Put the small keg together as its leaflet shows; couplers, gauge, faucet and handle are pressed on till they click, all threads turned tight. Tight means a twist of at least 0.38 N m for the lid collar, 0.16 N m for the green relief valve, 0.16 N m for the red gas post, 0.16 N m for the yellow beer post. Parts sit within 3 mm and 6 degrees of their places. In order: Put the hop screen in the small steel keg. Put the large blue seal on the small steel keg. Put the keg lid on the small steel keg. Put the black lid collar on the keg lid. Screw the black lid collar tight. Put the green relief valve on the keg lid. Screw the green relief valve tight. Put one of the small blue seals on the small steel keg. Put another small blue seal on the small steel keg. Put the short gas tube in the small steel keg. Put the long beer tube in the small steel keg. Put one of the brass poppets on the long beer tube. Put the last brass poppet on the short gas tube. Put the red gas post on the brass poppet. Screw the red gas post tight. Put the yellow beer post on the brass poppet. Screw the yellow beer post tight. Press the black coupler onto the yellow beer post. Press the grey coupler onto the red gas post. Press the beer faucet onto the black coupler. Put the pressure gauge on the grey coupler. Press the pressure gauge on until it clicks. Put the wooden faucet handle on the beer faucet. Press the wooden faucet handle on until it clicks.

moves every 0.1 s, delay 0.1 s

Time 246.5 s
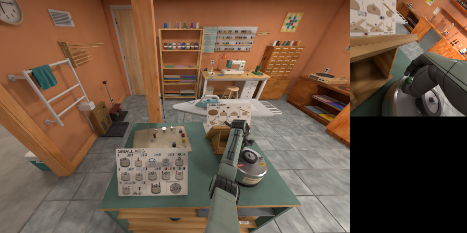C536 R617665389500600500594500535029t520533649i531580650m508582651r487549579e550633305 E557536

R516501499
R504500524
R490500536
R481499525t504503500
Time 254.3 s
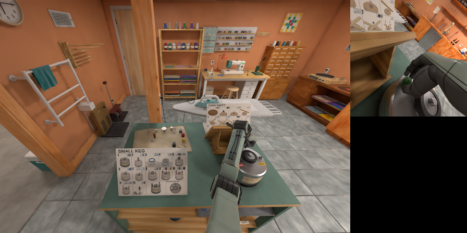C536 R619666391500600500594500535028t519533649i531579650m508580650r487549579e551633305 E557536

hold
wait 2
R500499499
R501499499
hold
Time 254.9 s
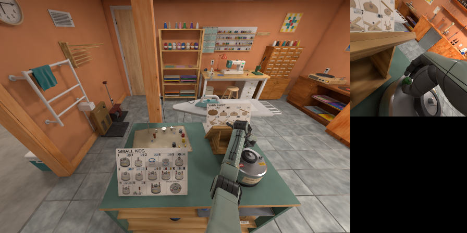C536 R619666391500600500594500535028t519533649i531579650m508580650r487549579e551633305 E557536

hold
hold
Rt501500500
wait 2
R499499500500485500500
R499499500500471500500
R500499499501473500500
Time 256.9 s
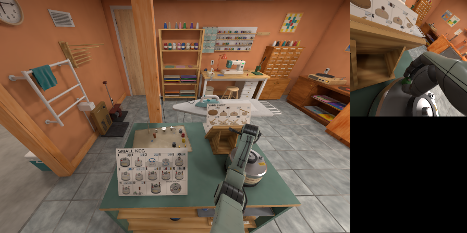C536 R619665391500600500573500568021t519533649i531573650m508574650r487549579e554636300 E557536

R500500499t500502500i500498500m500499500
Rt501517496i498492497m500494497r500500499
Rt503529491i497485495m499489494r500500496
Rt503529490i497484494m499487493
Rt503529490i497483494m499486494r500500496
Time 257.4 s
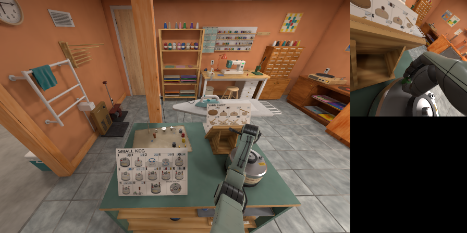C536 R619665391500600500573500568016t520536649i531571650m508572650r487549577e554636299 E557536

Rr500500497
Rr500500497
Rr500501497
R500500500500502500500
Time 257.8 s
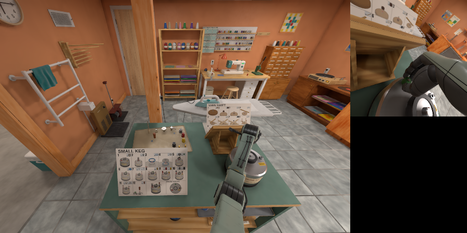C536 R619665391500600500573500568016t520536649i531570650m508571650r487549572e554636299 E557536

R500500500500510500500r500501497
R500500499500518500500
R500500499500521500500i497485494r500501497
R500500499500522500500t506531489i497484494m499485493
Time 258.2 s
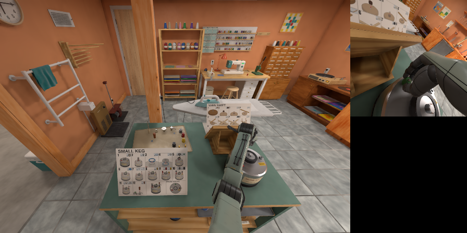C536 R619665391500600501585500553016t517536649i531569650m508572650r487550569e553636301 E557536

R500500499500521500500t507535487i496483493m499483491r499502499
R500500499499519500500t509538484i495482492m498480490
R500500499499517500500t511539483i495481492m498479489
R501500498500516500500
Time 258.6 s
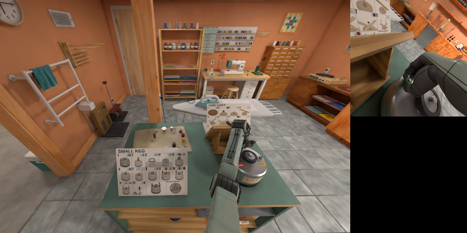C536 R619665391500600500597500525014t513537648i531568650m507572650r486552568e550632306 E557536

R501499497500515500500t514538484
R501499498499514500500
R501499498499513500500
R501499498499512500500
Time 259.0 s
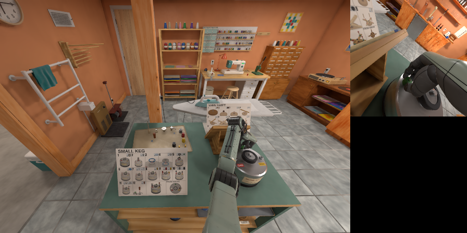C536 R619665391500600501600500504013t513538648i532567650m506572650r486552568e550628310 E557536

Rt516538483i495481491
hold
R501499498500501501500
hold
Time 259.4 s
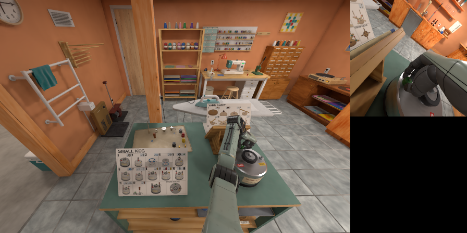C536 R619665391500600500600500496012t513538648i533567650m506572650r486552568e550625312 E557536

R501499498500502500500t517538484i494480491
R501499498500508500500
R501499498500512500500
R501499499500509500500t517538483i492479490
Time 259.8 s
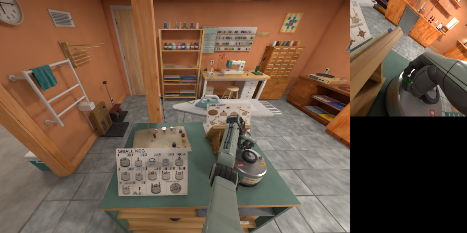C536 R619665391500600501599500488011t514538648i535566649m506570649r486552568e550623313 E557536

hold
Rt518538483i490479490
Rt517538483i488479489m501484491
R502499501500501500500
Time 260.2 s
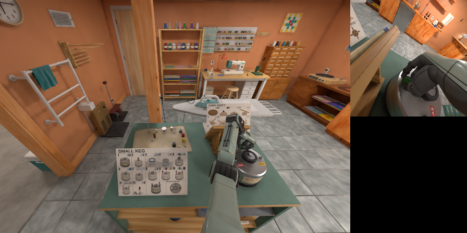C536 R619665390501600500598500483009t516539648i538565649m506568649r486552568e550621315 E557536

R502499501500507500500
R501500501500512501500t518538483i493474489
R501499502500509501500
R501499502i492472487m500485492
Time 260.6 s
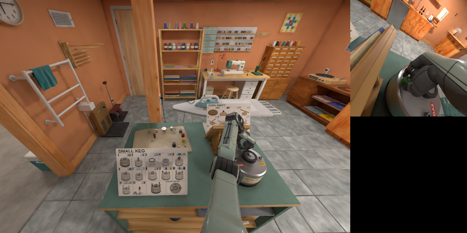C536 R619665390500600500596500472011t516538648i537569650m507567648r486552568e551617317 E557536

Rt517539482i487471485m500490495
Rm500494497
R500501501500500500500
Ri493471487m499495498
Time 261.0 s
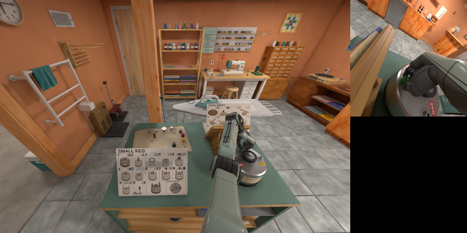C535 R619665390500600500596500471011t518538648i532572651m508562646r486552568e551615318 E557536

hold
hold
Ri493469486
R500500500500500500500
hold
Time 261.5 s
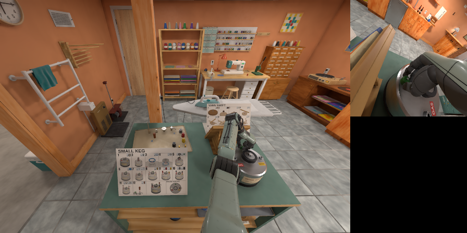C536 R619665390501600500596499471011t518538648i533572651m507563646r486552568e551616318 E557536

Ri493469485m501496498
hold
Rt513531488i494476490m500497499
Rt505511497i498492497m499499499
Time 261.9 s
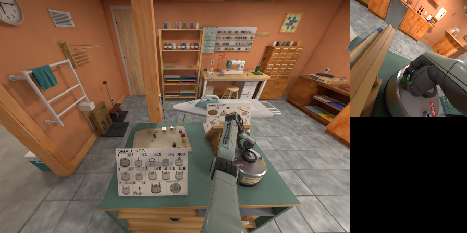C536 R618665390501600500596499472011t519538648i533573651m508563646r486552568e550617317 E557536

Rt499500500i501500500m499500500
Rt500499500i501500500m500501500
Ri499500500
Rt501500500i499500500m500502500
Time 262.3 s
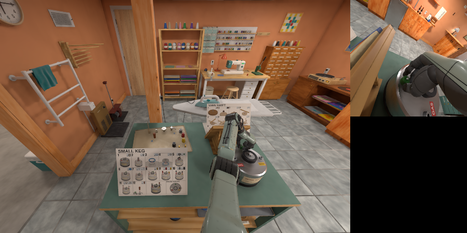C536 R618665390501600500596499471014t517536648i533575652m507563646r486552568e550617317 E557536

Rt501498499i499502499m500504500
Rt502495500i499507499m500511502r500498503
Rt502493500i499508498m501516503r501497507
Rt501497501i499504499m501513503r501497508
Rt500501501i499500500m501505502r500499507
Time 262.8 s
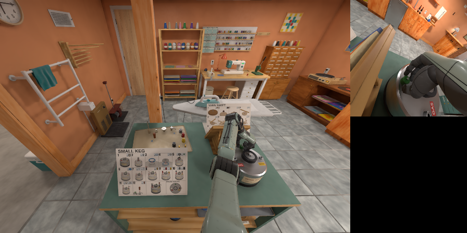C536 R618665390501600500596499471028t519531648i532581650m507575648r486550571e550616317 E557536

Rt500503500i499498500r500500505
Rr500500503
Ri500499500
Ri500499500
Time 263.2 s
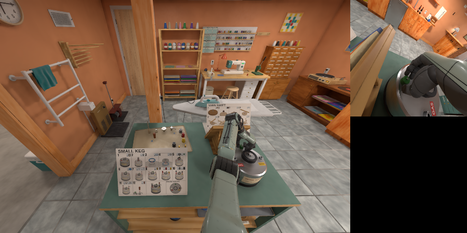C536 R618665390501600500596499471029t520533649i531580650m508580650r487549579e550616317 E557536

R500499500
R501493502500500501500
R501487503
R501481502
R500479501
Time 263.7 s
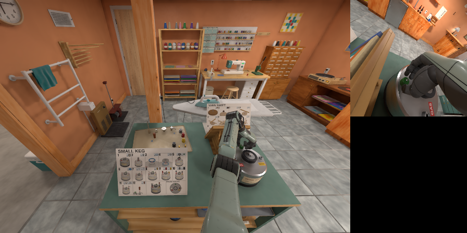C536 R619662390500600500596500471028t520533648i531580650m508580650r487549579e551614318 E557536

R500486500
hold
hold
hold
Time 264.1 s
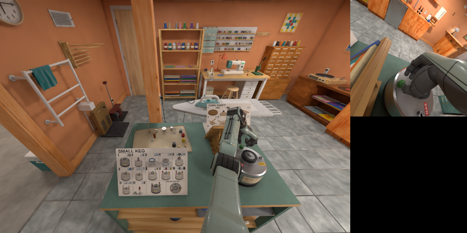C536 R619656391500600500596500471028t520533648i531580650m508580650r487549579e551613319 E557536

hold
Rt500495501i500507502m500496497
Rt500482503i497522503m499481483
Rt500466502i496535501m499473461
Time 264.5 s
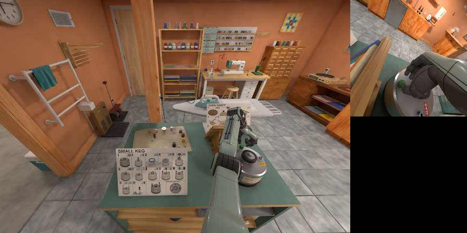C536 R619657391500600500596500471032t519530649i531585651m508576648r487549579e551613319 E557536

Rt500462498i492535497m499480450
Rt500473496i492522496m501492465
Rm501499484
Ri497503499m501500494
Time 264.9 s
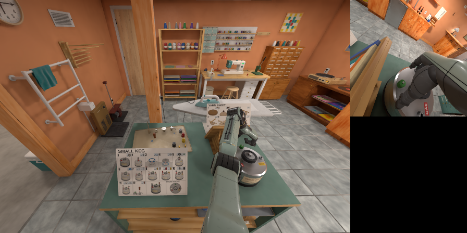C536 R619657391500600500596500471079t519490648i522624649m507551595r487549579e551613319 E557536

Rm500501495
hold
R500493500t500509501i499496501
R500481500t500512502i499493502
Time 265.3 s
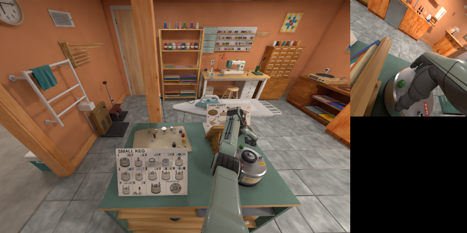C536 R619656390500600500596500471082t519487647i520625648m508552590r487549579e551613319 E557536

R500474500t500513501i500490501
R500474499t500511500i500490500
R500477500t500511500i500490500
R501483500t500509499i500491500
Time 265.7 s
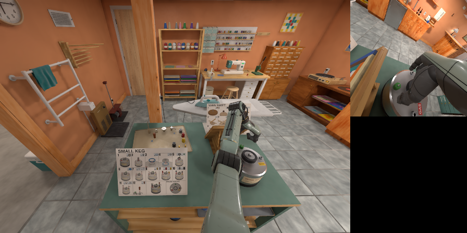C536 R619646391500600500596500471059t520504649i519612650m507552590r487549579e552610320 E557536

R500489500t500510493i500490498
R500495500t501511485i500489492
R500499500t502509484i501490487
Rt501505488i502491484
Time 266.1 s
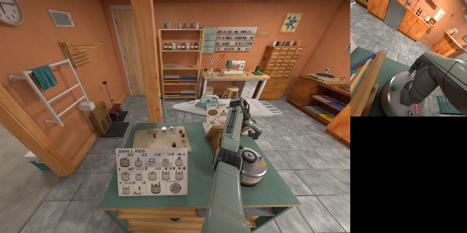C536 R619641391500600500596500471037t520519638i520597644m507552590r487549579e552607321 E557536

Rt501506494i502492489
Rt501508497i502491494
Rt501510499i502490499 B498500498
Ri501490500 B495500494
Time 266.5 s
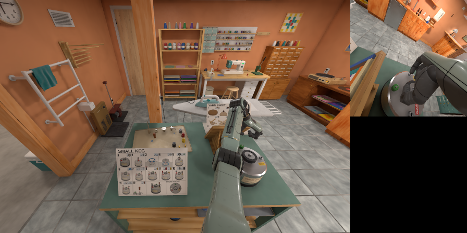C536 R619642391500600500596500471023t522527629i522585631m507552590r487549579e552607321 E557536

Ri500495500 B491500490
Rt500504500i500495500 B487500486
Rt500506500i501495500 B483500481
Rt500499499i501496499 B480500477
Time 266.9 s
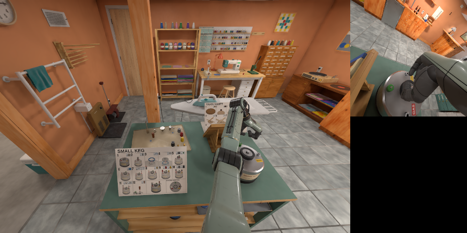C536 R619642391500600500596500471011t522534629i523577631m508552589r487549579e552607322 E557536

R500499499t501506496i502489495m500500497r500500498 B477501473
Rt500499500i500499500m500501500r500500501 B473501470
R501500498t499502501 B470501468
Rt500501500i500501501m500500501r500500501 B467501464
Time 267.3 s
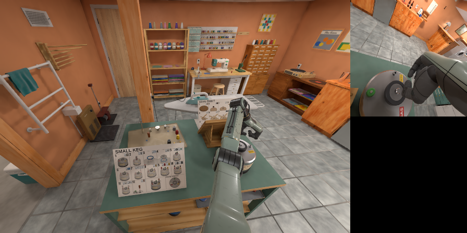C536 R619642390500600500596500471005t523537628i525571629m508552588r487549579e552607322 E557536

Rt501509496i502492496m500500497r500500497 B463501459
Rt500501500i499502500m500500501r500499500 B460502456
Rr500500501 B458502453
Rm500500502 B455502452
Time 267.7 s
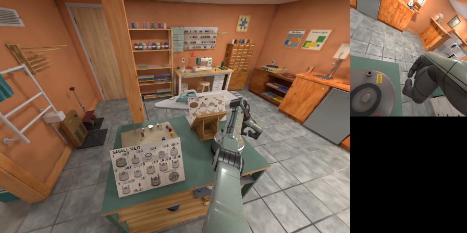C536 R619642390500600500596500471001t523541627i525570629m508553589r487548579e552608323 E557536

B453502449
B450503445
R500499499 B448503442
B446503442
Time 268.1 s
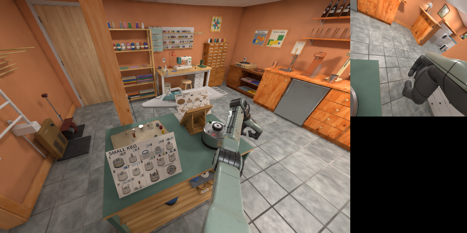C536 R619642390500600500596500471005t522539628i524574630m508553590r487549580e553608323 E557536

B444503439
B442504437
B441504435
B440504435
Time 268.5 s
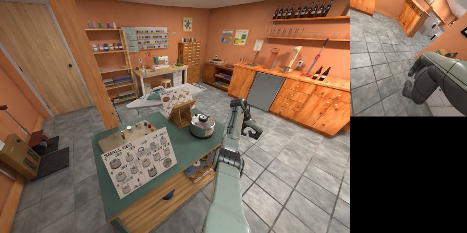C536 R619642390500600500596500471005t522539628i524574630m508553590r487549580e553608324 E557536

R500500500 B439504435
B438504433
B438504432
B437505431
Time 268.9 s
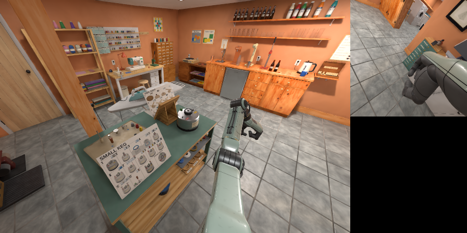C536 R619642390500600500596500471005t522539628i524574630m508553590r487549580e553608324 E557536

B437505431
B437504433
B437504434
B438505432
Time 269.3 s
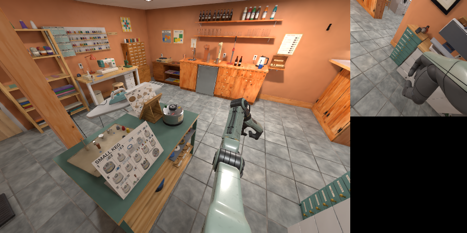C536 R619642390500600500596500471005t522539628i524574630m508553590r487549580e553608324 E557536

B439505432
B440504436
B441504438
B443504438
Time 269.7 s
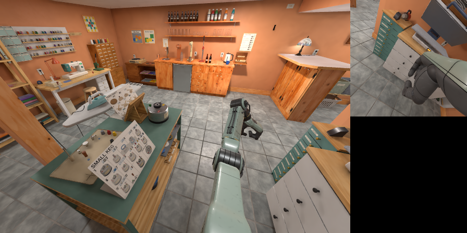C536 R619642390500600500596500471005t522539628i524574630m508553590r487549580e553608324 E557536

B444504439
R500500501 B446504442
B447504445
B449503448
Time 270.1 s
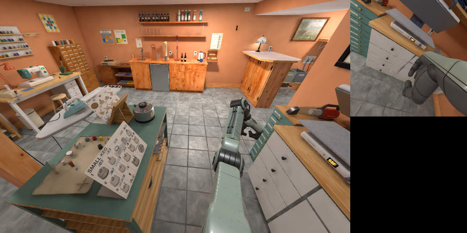C536 R619642390500600500596500471005t522539628i524574630m508553590r487549580e553608324 E557536

B452503452
B455503453
B458502457
B460502461
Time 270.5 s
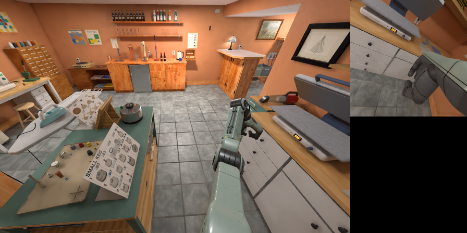C536 R620641390500600500596500471005t522539628i524574630m508553590r487549580e553608323 E557536

R499500501 B463502463
B466502466
B470501472
R500501501 B473501476
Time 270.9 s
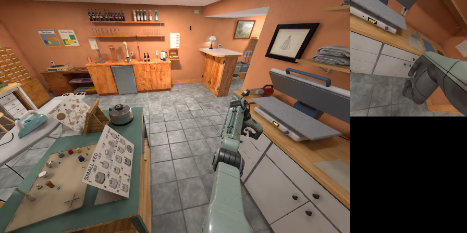C536 R619641390500600500596500471005t522539628i524574630m508553590r487549580e553608323 E557536

B476501478
B479501482
R499500501 B483500486
B486500489
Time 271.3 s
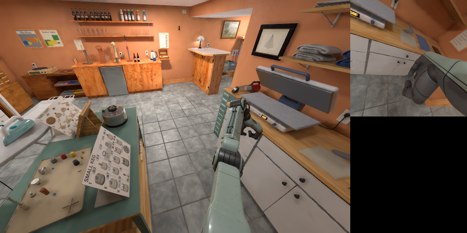C536 R619642390500600500596500471005t522539628i524574630m508553590r487549580e553608322 E557536

B490500490
B494500493
hold
hold
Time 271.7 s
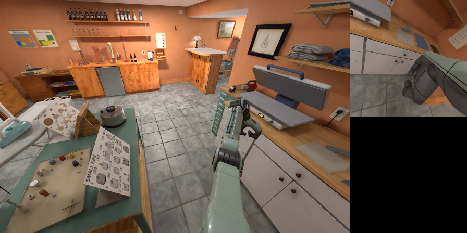C536 R619641391500600500596500471005t522539628i524574630m508553590r487549580e553608321 E557536

B500500500
B497500498
B490500493
B482500487
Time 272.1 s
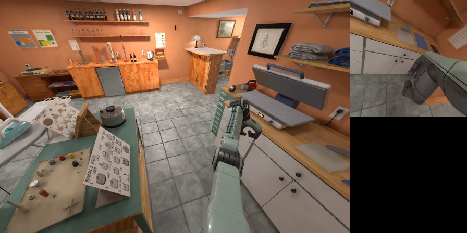C536 R619642390500600499596500471005t522539628i524574630m508553590r487549580e552607321 E557536

B474500484
B467500480
R499499499 B461501475
B455501470
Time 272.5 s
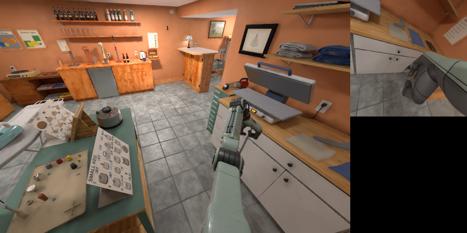C536 R619642391500600500596500471005t522539628i524574630m508553590r487549580e553607323 E557536

B450501467
B446501463
R499498499 B443502459
R500499499 B440502457
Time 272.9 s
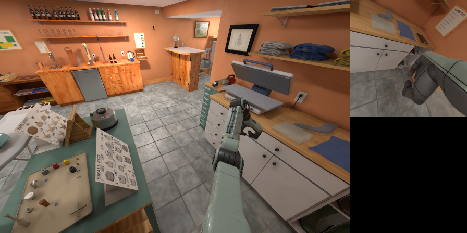C536 R619642391500600500596500471005t522539628i524574630m508553590r487549580e553607324 E557536

B439502457
B440502457
B441502457
B442502458
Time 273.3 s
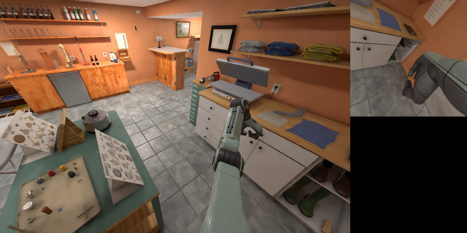C536 R619641390500600500596500471005t522539628i524574630m508553590r487549580e554608324 E557536

B445502460
B450502463
B455502467
B460501472
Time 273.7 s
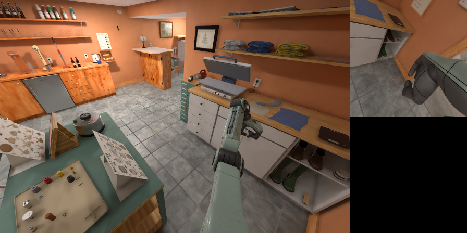C535 R619641390500600500596500471005t522539628i524574630m508553590r487549580e554608323 E557536

R500501502 B467501478
B474501481
R500501501 B481501487
B489500493
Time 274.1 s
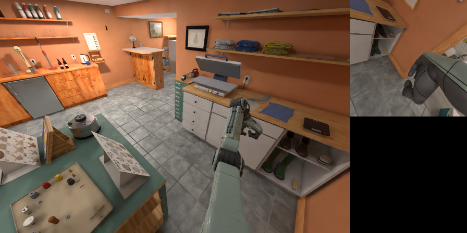C536 R619641391500600500596500471005t522539628i524574630m508553590r487549580e553608322 E557536

hold
hold
hold
hold
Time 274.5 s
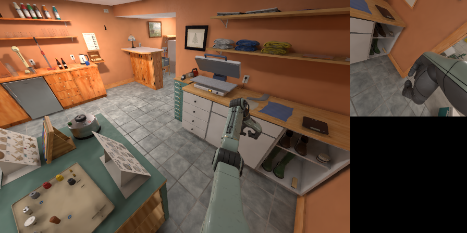C536 R619642390500600500596500471005t522539628i524574630m508553590r487549580e552608320 E557536

hold
hold
hold
hold
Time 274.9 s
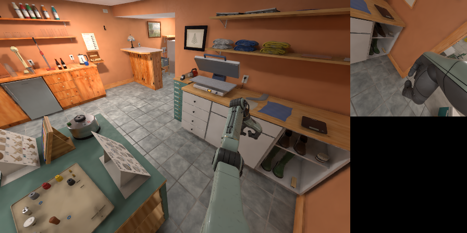C536 R619641391500600500596500471005t522539628i524574630m508553590r487549580e552608321 E557536

B499500501
B493500504
B483500510
B473500517
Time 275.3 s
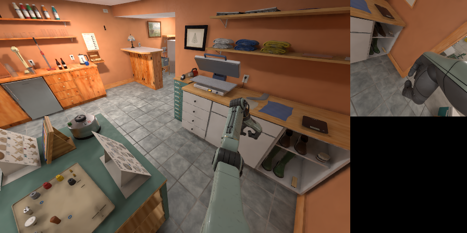C536 R618642390500600500596500471005t522539628i524574630m508553590r487549580e552608321 E557536

B464499524
R496497500 B457499529
B451498531
B446498533
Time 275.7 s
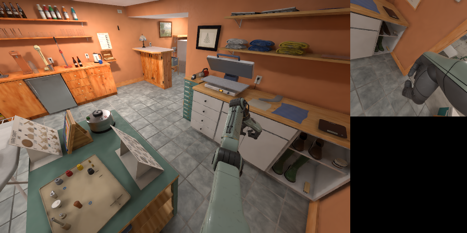C536 R618642391500600500596500471005t522539628i524574630m508553590r487549580e556607322 E557536

B443498533
B443498533
B444498533
B447498531
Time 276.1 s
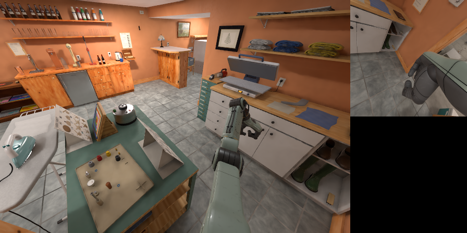C536 R619641391500600500596500471005t522539628i524574630m508553590r487549580e556607322 E557536

B452498527
B459499523
B467499517
R503501499 B476499513
